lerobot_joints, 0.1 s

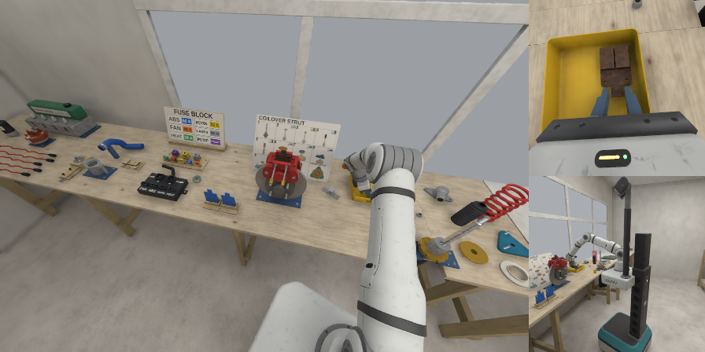R joints -14 64 72 -48 52 -60, 739 31 25, 18 -56 -81, -96 -30 0, 28. Torso joints 515. Base. Head 31 48. Camera -8 190 765, 58 34 -74, 51 -86 0
{"j1.pos": -13.8, "j2.pos": 64.0, "j3.pos": 72.4, "j4.pos": -48.1, "j5.pos": 52.4, "j6.pos": -60.0, "grip.pos": 25, "t1.pos": 515.2, "forward.pos": 0.0, "left.pos": 0.0, "turn_left.pos": 0.0, "pan.pos": 30.7, "tilt.pos": 47.6}

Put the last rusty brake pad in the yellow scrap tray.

{"j1.pos": -13.9, "j2.pos": 63.6, "j3.pos": 72.6, "j4.pos": -48.0, "j5.pos": 52.5, "j6.pos": -60.1, "grip.pos": 25, "t1.pos": 515.3, "forward.pos": 0.2, "left.pos": 0.0, "turn_left.pos": 0.0, "pan.pos": 30.7, "tilt.pos": 47.6}
